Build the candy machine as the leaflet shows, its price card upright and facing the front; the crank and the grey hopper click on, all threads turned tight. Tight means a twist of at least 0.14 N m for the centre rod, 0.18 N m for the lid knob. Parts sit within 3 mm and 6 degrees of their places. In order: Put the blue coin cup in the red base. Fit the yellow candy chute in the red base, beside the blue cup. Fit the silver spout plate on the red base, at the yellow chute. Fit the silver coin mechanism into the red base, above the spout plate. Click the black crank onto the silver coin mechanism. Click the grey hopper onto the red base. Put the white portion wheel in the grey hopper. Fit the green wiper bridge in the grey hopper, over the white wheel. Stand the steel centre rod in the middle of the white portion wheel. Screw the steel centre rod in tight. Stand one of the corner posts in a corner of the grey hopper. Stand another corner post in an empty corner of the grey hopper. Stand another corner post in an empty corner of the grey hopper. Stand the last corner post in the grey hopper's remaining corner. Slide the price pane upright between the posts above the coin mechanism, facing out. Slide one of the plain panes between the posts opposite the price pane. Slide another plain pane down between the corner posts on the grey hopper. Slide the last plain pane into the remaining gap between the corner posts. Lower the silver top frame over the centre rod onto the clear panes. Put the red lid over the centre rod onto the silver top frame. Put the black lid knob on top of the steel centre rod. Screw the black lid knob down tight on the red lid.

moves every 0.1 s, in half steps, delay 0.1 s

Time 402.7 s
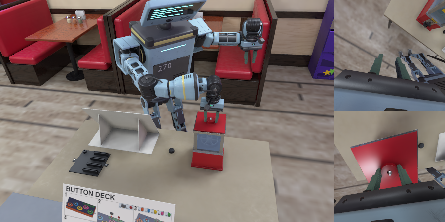C535 R548700505500600501402500521043e472650514 L616663594502598482401500489036e626653666

R497502503
R497500503
hold
hold
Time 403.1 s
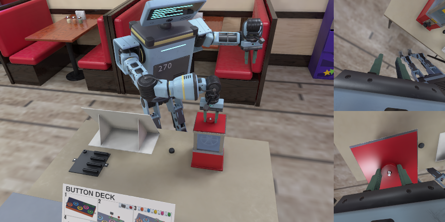C535 R548700505500600501402500521043e471650514 L616663594502598483401500489036e626653666

hold
R500500500500500500517
hold
hold
hold
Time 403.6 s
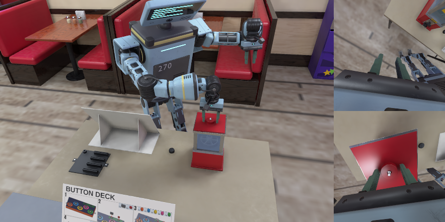C535 R548700505500600501402500521060e471650514 L616663594502598483401500489036e626653666

R500496500
R499488502
R500474500
R500460500
R502458501
